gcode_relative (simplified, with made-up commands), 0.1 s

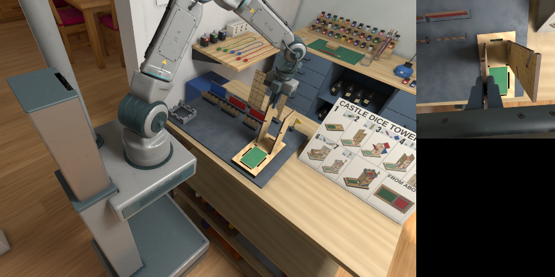R 533 -152 230, 0 0 -100, 9 -100 0, 5. Base. Camera -187 -489 754, 52 48 -71, 73 -67 9

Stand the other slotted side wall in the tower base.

G91 G1 X0.0 Y0.0 Z-2.8 A0.0 B0.0 C0.0 S0.1
